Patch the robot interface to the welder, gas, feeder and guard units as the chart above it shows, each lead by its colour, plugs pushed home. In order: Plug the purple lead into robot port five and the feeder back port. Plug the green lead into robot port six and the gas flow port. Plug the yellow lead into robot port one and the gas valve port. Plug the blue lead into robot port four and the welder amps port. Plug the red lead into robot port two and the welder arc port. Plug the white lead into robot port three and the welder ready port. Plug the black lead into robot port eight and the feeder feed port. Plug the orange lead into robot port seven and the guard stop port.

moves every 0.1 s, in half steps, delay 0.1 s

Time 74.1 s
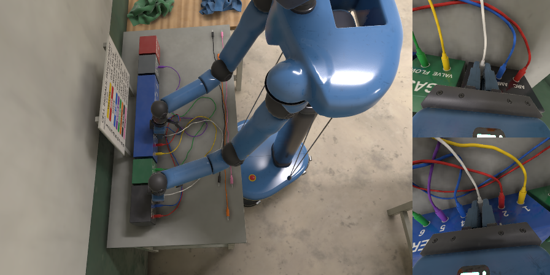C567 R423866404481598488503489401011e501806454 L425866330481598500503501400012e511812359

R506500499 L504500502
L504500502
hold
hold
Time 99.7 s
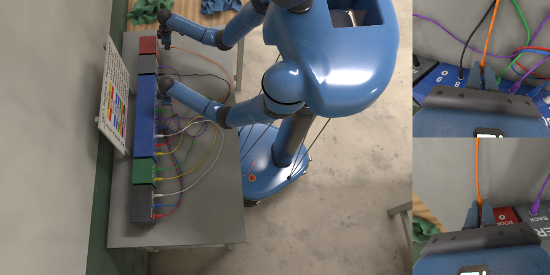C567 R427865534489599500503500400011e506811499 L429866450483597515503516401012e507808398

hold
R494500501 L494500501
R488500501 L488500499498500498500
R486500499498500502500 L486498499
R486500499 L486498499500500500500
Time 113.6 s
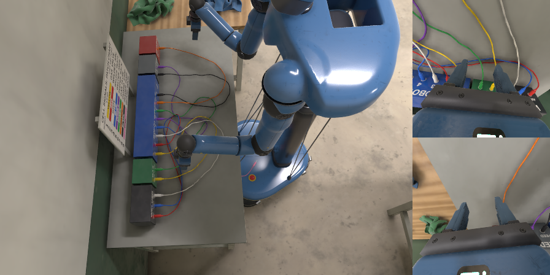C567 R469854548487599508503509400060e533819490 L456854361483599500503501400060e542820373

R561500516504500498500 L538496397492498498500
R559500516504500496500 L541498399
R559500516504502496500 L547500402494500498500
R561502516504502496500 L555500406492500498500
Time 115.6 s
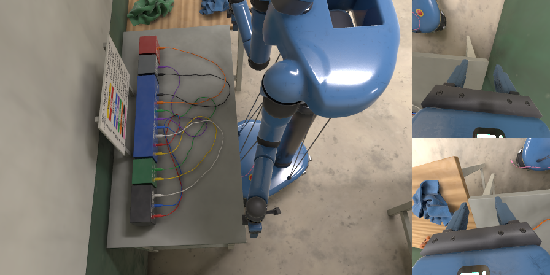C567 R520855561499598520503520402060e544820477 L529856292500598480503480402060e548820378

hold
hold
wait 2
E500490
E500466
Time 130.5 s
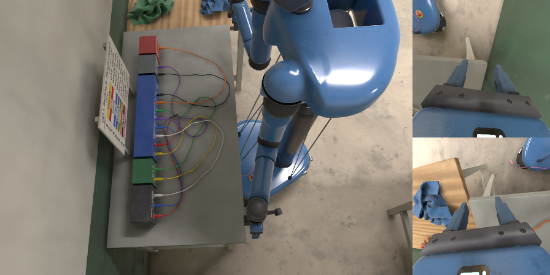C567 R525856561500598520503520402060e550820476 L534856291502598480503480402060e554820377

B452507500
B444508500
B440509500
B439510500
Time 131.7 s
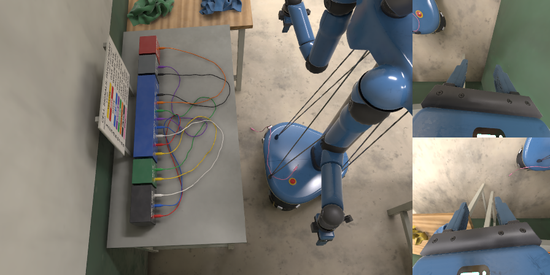C567 R586855554498598520503520402060e609820469 L595856284500598480503480402060e612820370

hold
R498502500
hold
hold
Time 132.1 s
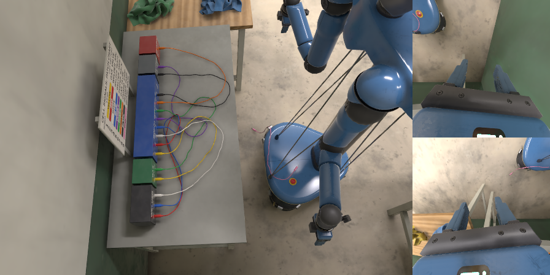C567 R584855554499598520503520402060e608820469 L593856284501598480503480402060e612820370

hold
hold
hold
hold
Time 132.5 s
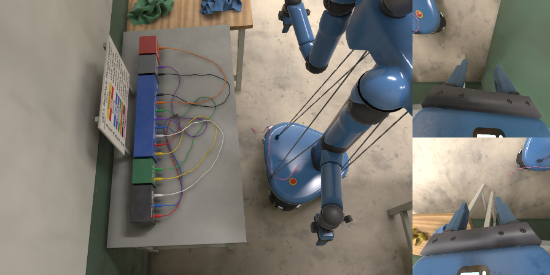C567 R585855554499598520503520402060e608820469 L594856284501598480503480402060e612820370

R500504500 L500504500
R502510500e500510500 L502510500e500510500
R502516500e500520500 L502516500e500520500
R500520500e500526500 L500522500e500526500
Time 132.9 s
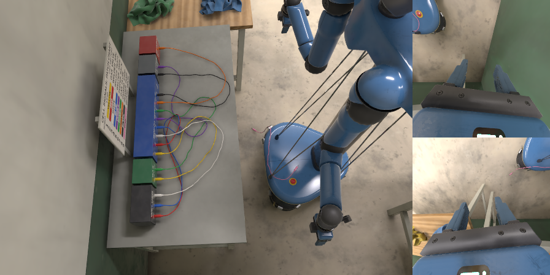C567 R585857554499598519503520402060e608822469 L594857284501598480503480402060e612822370

R500526500e500530500 L500526500e500530500
R500534500e500536500 L500534500e500536500
R500540500e500540500 L500540500e500540500
R500546500e500540498 L500546500e500540500
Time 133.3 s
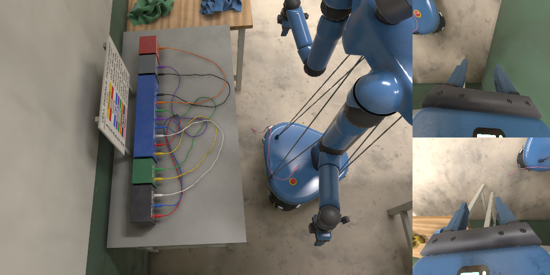C567 R585865554499598520503520402060e608830469 L594866284501598480503480402060e612830370

R500550500e500540496 L500550500e500540502
R500546500e500540498 L500546500e500540502
R500542500e500540498 L500542500e500540502
R500540500e500540500 L500540500e500540500
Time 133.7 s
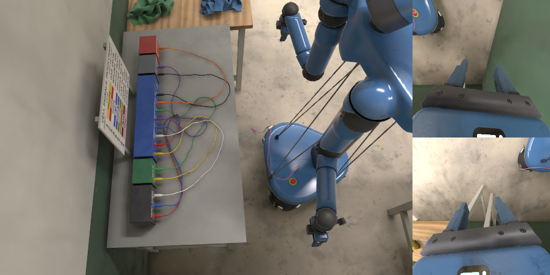C567 R585876554499598520503520402060e609839469 L594876284501598480503480402060e612839371

R500540500e500540500 L500540500e500540500
R500540500e500540500 L500540500e500540500
R500540500e500540500 L500540500e500540500
R500538500e500540500 L500538500e500540500
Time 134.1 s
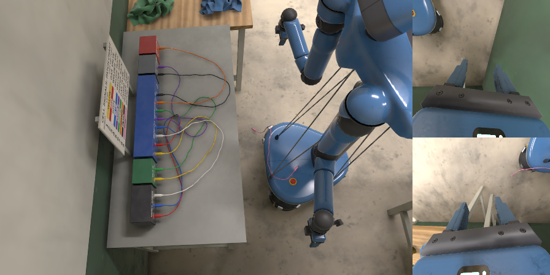C567 R585885554499598520503520402060e609848469 L594885284501598480503480402060e612848371

R500540500e500540500 L500538500e500540500
R500538500e500540500 L500538500e500540500
R500536500e500540500 L500538500e500540500
R500536500e500540500 L500538500e500540500
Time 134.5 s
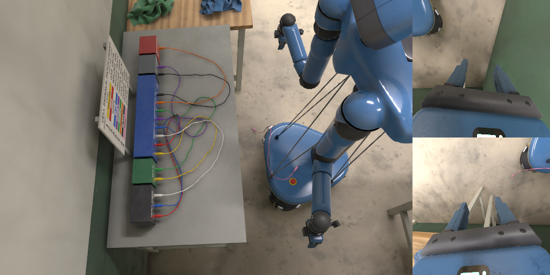C567 R585894554499598520503520402060e609857469 L594894284501598480503480402060e612857371

R500540500e500540500 L500540500e500540500
R500542500e500540500 L500540500e500540500
R500540500e500540500 L500538500e500540500
R500538500e500540500 L500538500e500540500
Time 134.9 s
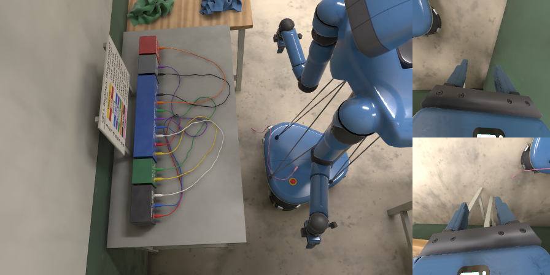C567 R585903554499598520503520402060e609866469 L594903284501598480503480402060e612866371

R500538500e500540500 L500538500e500540500
R500538500e500540500 L500538500e500540500
R500540500e500540500 L500542500e500540500
R500540500e500540500 L500542500e500540500
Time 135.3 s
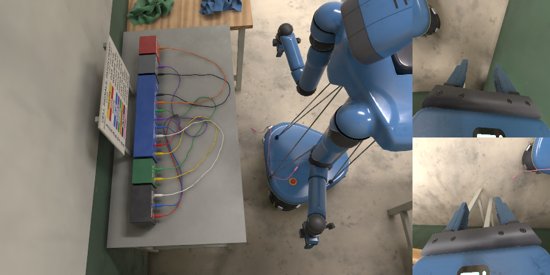C567 R585910554499598520503520402060e609875469 L594910284501598480503480402060e612875371

R500540500e500540500 L500538500e500540500
R500538500e500540500 L500536500e500540500
R500540500e500540500 L500540500e500540500
R500538500e500540500 L500540500e500540500
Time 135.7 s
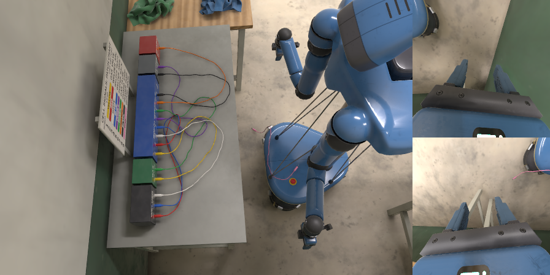C567 R585920554499598520503520402060e609883469 L594920284501598480503480402060e612883371

R500540500e500540500 L500540500e500540500
R500538500e500540500 L500538500e500540500
R500538500e500540500 L500538500e500540500
R500540500e500540500 L500540500e500540500
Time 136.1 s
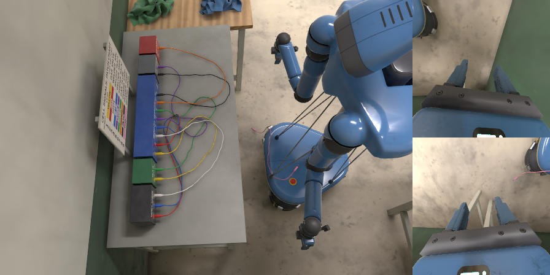C567 R585928554499598520503520402060e609892469 L594928284501598480503480402060e612892371

R500540500e500540500 L500540500e500540500
R502540500e500540500 L500540500e500540500
R502538500e500540500 L500538500e500540500
R500538500e500540500 L500538500e500540500
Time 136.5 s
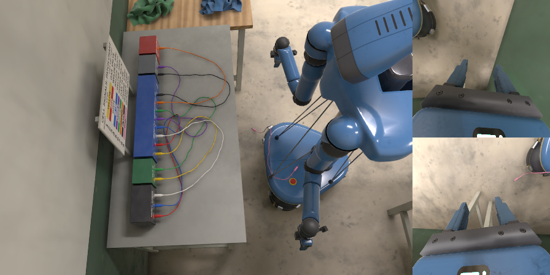C567 R585937554499598520503520402060e609901469 L594937284501598480503480402060e612901371

R500540500e500540500 L500540500e500540500
R500540500e500540500 L500540500e500540500
R500540500e500540500 L502540500e500540500
R500540500e500540500 L502540500e500540500
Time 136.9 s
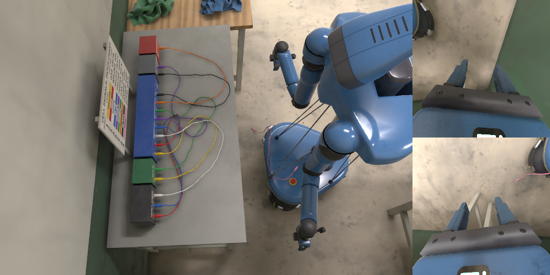C567 R585947554499598520503520402060e609910469 L594947284501598480503480402060e612910371

R500536500e500540502 L500536500e500540500
R500530500e500540502 L498530500e500540498
R500524500e500536504 L500524500e500536496
R500518500e500524502 L500518500e500524498
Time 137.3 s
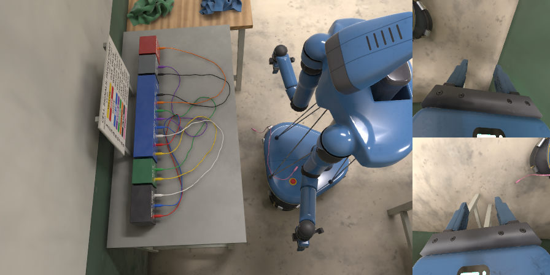C567 R585954554499598520503520402060e608919469 L594954284501598480503480402060e612919370

R500512500e500512500 L500510500e500512500
hold
L500502500
hold
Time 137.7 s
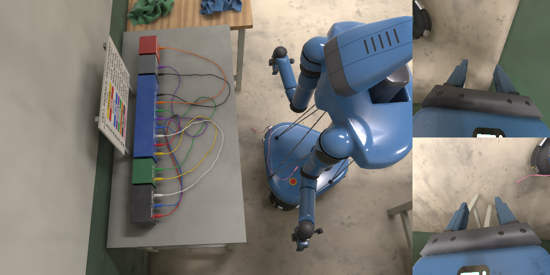C567 R585955554499598520503520402060e608920469 L594955284501598480503480402060e612920370

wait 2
R500502500 L500502500
R500508500e500508500 L500508500e500508500
R500518500e500518500 L500518500e500518500
R500526500e500528500 L500528500e500528500
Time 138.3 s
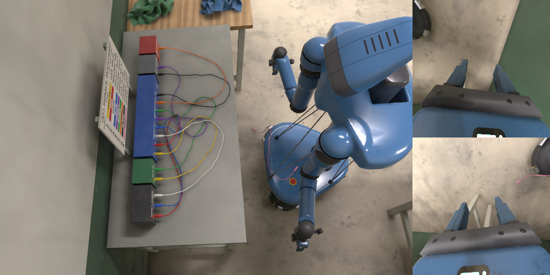C567 R585957554499598520503520402060e608922469 L594958284501598480503480402060e612922370

R500534500e500536500 L500534500e500536500
R500542500e500540500 L500542500e500540502
R500550500e500540498 L500548500e500540504
R500548500e500540498 L500548500e500540504
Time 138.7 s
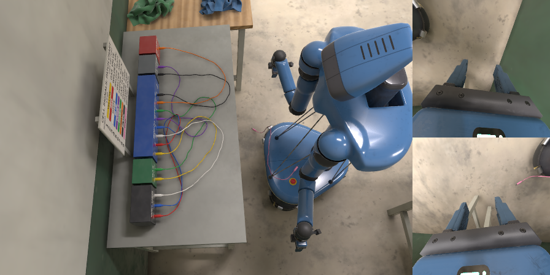C567 R585968554499598519503519402060e609930469 L594968284501598480503480402060e612930370

R500544500e500540498 L500544500e500540502
R500540500e500540500 L500542500e500540502
R500540500e500540500 L500540500e500540500
R500538500e500540500 L500538500e500540500
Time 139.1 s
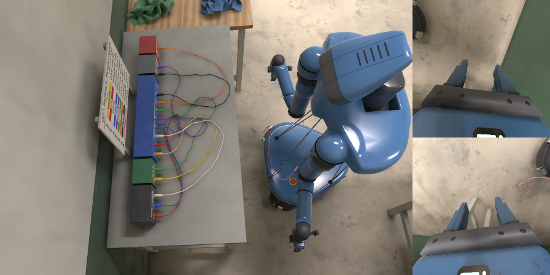C567 R585976554499598520503520402060e609939469 L594977284501598480503480402060e612939371

R500538500e500540500 L500538500e500540500
R500538500e500540500 L500538500e500540500
R500540500e500540500 L500540500e500540500
R500540500e500540500 L500540500e500540500
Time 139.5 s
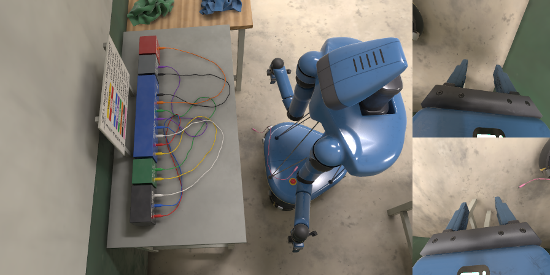C567 R585985554499598520503520402060e609948469 L594985284501598480503480402060e612948371

R500538500e500540500 L500538500e500540500
R500538500e500540500 L502540500e500540500
R500538500e500540500 L500538500e500540500
R500540500e500540500 L500540500e500540500
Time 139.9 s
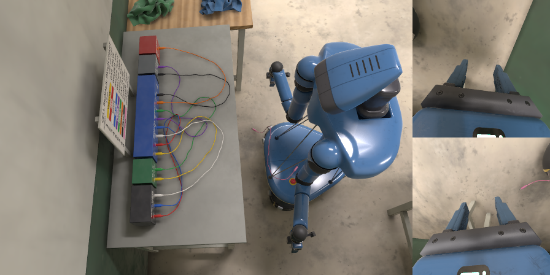C567 R585994554499598520503520402060e609957469 L594994284501598480503480402060e612957371

R500540500e500540500 L500540500e500540500
R500540500e500540500 L500540500e500540500
R500540500e500540500 L500538500e500540500
R500540500e500540500 L500540500e500540500
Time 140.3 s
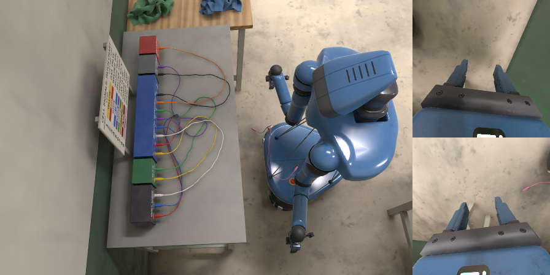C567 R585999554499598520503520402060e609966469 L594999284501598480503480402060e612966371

R500540500e500540500 L500540500e500540500
R500538500e500540500 L500538500e500540500
R500538500e500540500 L500538500e500540500
R500538500e500540500 L500538500e500540500
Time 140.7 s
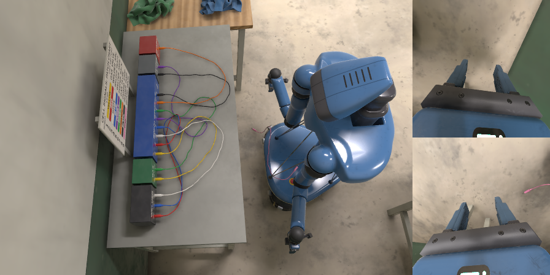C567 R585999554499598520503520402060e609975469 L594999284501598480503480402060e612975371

R500534500e500540502 L500534500e500540498
R500526500e498538504 L500526500e500538496
R500516500e500526502 L500516500e500526498
hold
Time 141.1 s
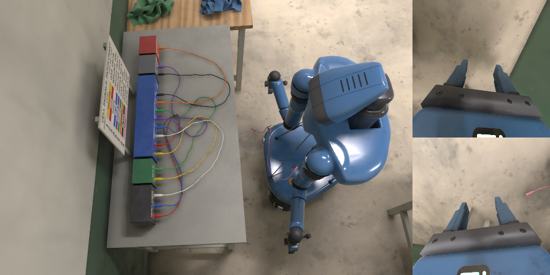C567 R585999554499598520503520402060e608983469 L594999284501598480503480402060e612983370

L500502500
hold
hold
hold
R494508494498504498485
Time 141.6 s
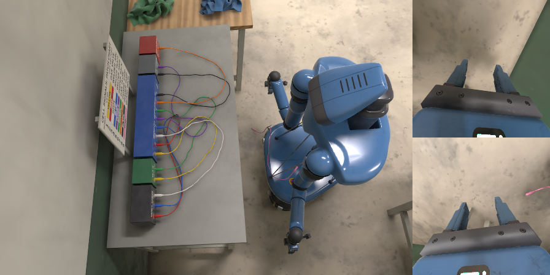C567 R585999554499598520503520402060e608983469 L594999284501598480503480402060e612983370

R488516488498510496500
R477528477496518492500
R465538467492524488500
R457546459490530488500
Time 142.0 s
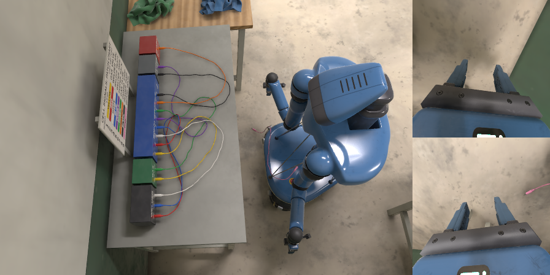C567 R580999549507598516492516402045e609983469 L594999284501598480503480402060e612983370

R456550454488532488500
R454552454486532488500
R454552454486534488500
R454552454486534490500
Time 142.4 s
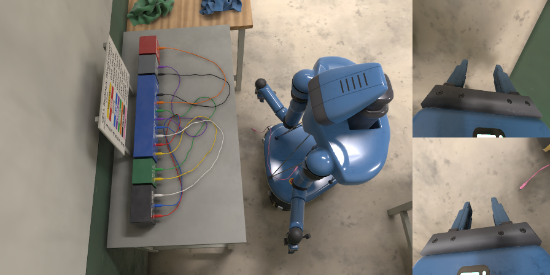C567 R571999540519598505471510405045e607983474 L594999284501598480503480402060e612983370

R454552454486532490500
R456556452486530492500
R460560449486530494500
R470562447488526496500
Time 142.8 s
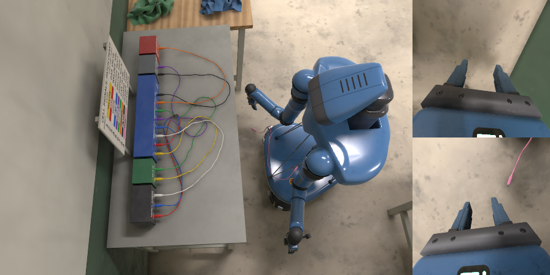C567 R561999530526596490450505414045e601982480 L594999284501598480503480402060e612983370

R478562447490522498500
R486562447492518500500
R492560452496516500500
R496556454498512500500
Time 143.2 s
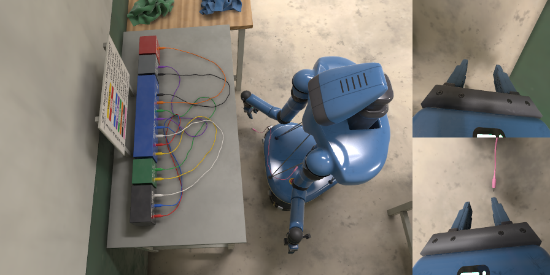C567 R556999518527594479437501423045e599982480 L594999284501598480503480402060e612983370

R499554458498510502500
R503548462500508502500
R503540468500506500500
R503526478
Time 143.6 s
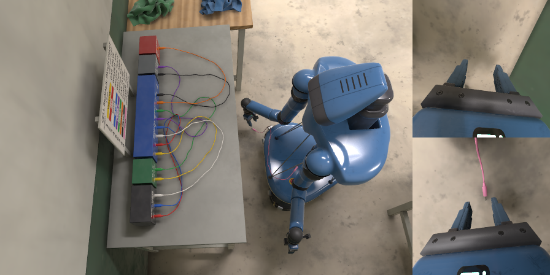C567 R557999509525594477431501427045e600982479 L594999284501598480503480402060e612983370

R500512488500502502500
R500506494
hold
R500502498
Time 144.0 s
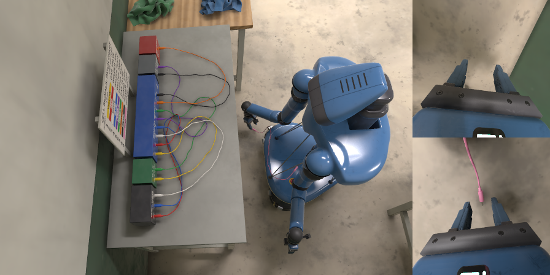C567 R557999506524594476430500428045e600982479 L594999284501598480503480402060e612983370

hold
hold
hold
R504510498500502500489
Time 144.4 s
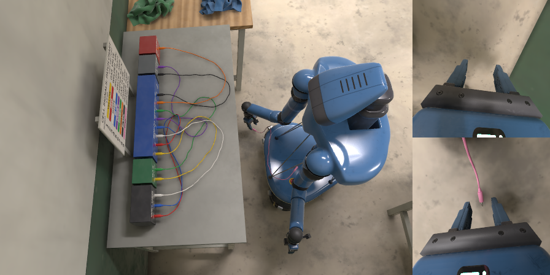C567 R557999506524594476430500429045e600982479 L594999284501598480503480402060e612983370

R510520494
R512532488500502500500
R514540486500502500500
R510536490500502500500
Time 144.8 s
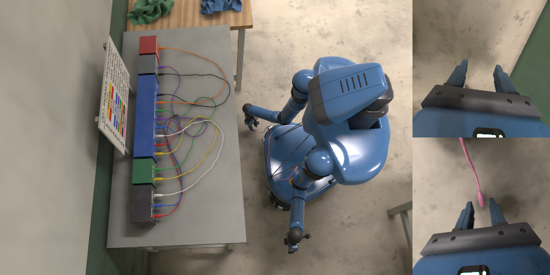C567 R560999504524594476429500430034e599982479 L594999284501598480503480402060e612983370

R506526492
R504516496
R502508498
hold
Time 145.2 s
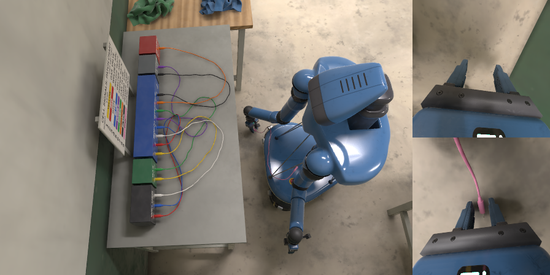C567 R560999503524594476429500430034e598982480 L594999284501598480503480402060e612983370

hold
R500500500500500500466
hold
hold
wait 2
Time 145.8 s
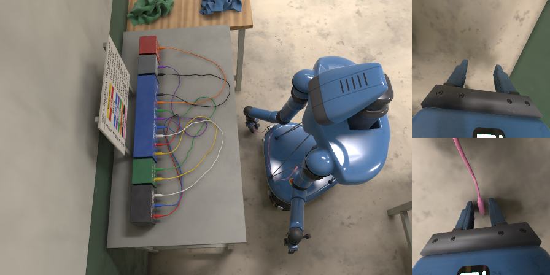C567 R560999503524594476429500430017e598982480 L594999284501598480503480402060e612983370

hold
hold
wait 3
R500498500 L500498500
R500494500 L500494500
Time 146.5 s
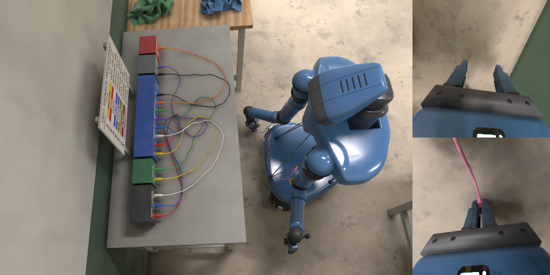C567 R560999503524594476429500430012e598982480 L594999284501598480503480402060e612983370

R500486500e500488500 L500488500e500488500
R500480500e498476502 L500480500e500476500
R500476500e496470502 L500474500e500470502
R500470500e498468502 L500470500e500468500
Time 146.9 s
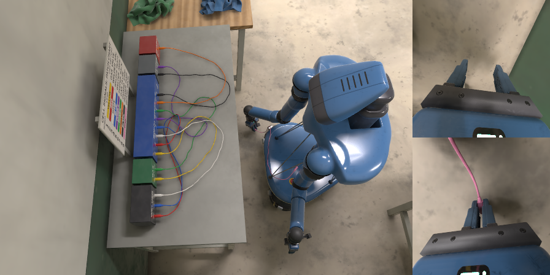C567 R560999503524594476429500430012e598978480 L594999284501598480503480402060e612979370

R500462500e500462500 L500464500e500462500
R500456500e502460500 L500458500e500460500
R500452500e504460496 L500452500e500460498
R500450500e506460496 L500448500e500460496
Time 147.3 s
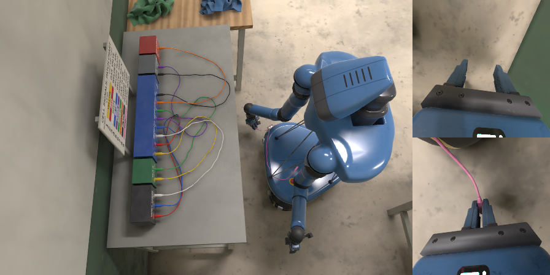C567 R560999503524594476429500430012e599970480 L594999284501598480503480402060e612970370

R500452500e504460498 L500452500e500460498
R500458500e500460500 L500460500e500460500
R500462500e498460502 L500462500e500460500
R500462500e498460502 L500460500e500460500
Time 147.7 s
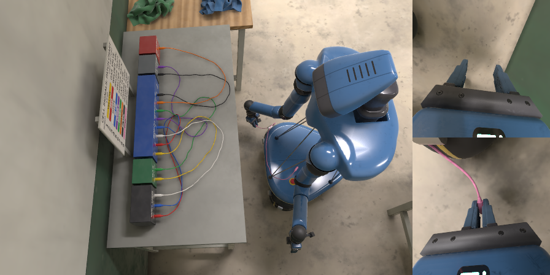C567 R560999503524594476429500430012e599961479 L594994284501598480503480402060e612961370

R500460500e500460500 L500460500e500460500
R500458500e502460500 L500458500e500460500
R500460498e500460500 L500460500e500460500
R500460500e500460500 L500460500e500460500
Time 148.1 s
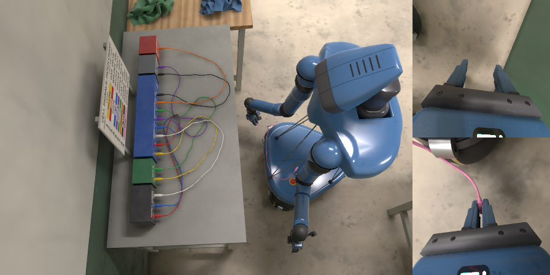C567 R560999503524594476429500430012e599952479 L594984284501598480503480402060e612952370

R500460500e500460500 L500462500e500460500
R502462500e498460500 L500462500e500460500
R502458500e500460500 L500458500e500460500
R500458500e500460500 L500458500e500460500
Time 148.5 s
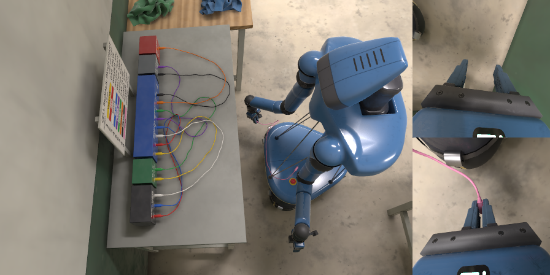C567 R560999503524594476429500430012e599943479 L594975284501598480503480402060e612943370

R500460500e498460500 L500460500e500460500
R500462500e498460502 L500462500e500460500
R500458500e500460500 L500458500e500460500
R500458500e500460500 L500458500e500460500
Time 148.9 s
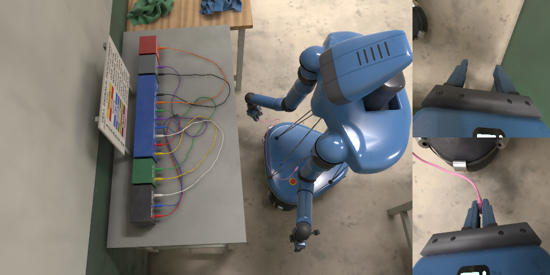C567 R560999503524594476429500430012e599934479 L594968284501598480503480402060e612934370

R500460500e500460500 L500460500e500460500
R500460500e498460502 L500462500e500460500
R500460500e498460502 L502462500e500460500
R500458500e500460500 L502458500e500460500
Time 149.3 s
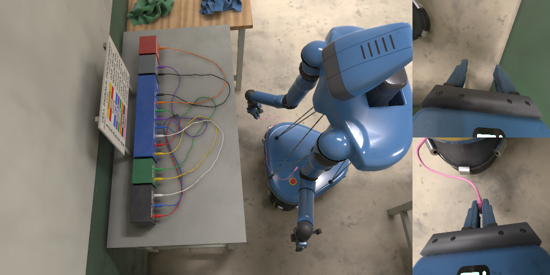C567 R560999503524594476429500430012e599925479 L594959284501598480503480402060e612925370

R500460500e500460500 L500458500e500460500
R500462500e498460502 L500460500e500460500
R500460500e500460500 L500460500e500460500
R500460500e500460500 L500462500e500460500
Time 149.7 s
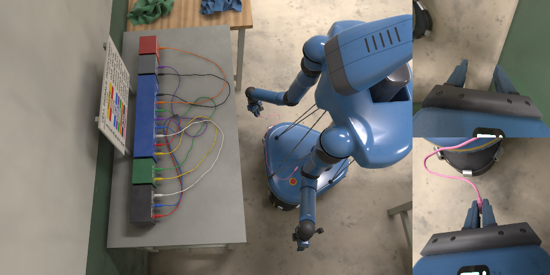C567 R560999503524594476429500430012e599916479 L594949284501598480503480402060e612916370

R500460500e500460500 L500460500e500460500
R500458500e500460500 L500458500e500460500
R500460500e500460500 L500460500e500460500
R500462500e498460500 L500462500e500460500
